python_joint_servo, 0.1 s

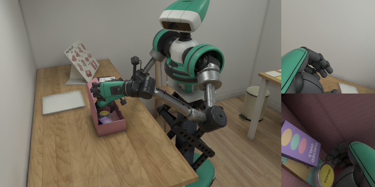R joints 40 8 -50 96 -8 -101 37, 514 -45 886, -1 -35 -94, 100 -1 -1, 65, tips 15 7 124, 21 87 125, 4 87 125, -13 87 122, -27 87 109. L joints 36 52 -1 102 95 -56 51, 557 243 1212, 16 -95 -26, -99 -16 -1, 32, tips 15 -23 124, 21 -70 125, 4 -70 125, -13 -70 121, -27 -73 109. Torso joints 283. Base. Camera 685 1074 1605, -30 -83 -47, -94 35 -2
right.servo_j([0.702, 0.139, -0.864, 1.673, -0.135, -1.754, 0.641])
right.gripper.move(0.065)
right.move_thumb(0.015, 0.007, 0.124)
right.move_index(0.021, 0.087, 0.125)
right.move_middle(0.004, 0.087, 0.125)
right.move_ring(-0.013, 0.087, 0.122)
right.move_little(-0.027, 0.087, 0.109)
left.servo_j([0.622, 0.910, -0.020, 1.780, 1.666, -0.978, 0.896])
left.gripper.move(0.032)
left.move_thumb(0.015, -0.023, 0.124)
left.move_index(0.021, -0.070, 0.125)
left.move_middle(0.004, -0.070, 0.125)
left.move_ring(-0.013, -0.070, 0.121)
left.move_little(-0.027, -0.073, 0.109)
torso.move(0.283)
base.move(0.000, 0.000, 0.000)

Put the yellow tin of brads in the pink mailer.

right.servo_j([0.727, 0.131, -0.848, 1.692, -0.124, -1.792, 0.617])
right.move_middle(0.004, 0.088, 0.125)
right.move_ring(-0.013, 0.088, 0.122)
right.move_little(-0.027, 0.088, 0.109)
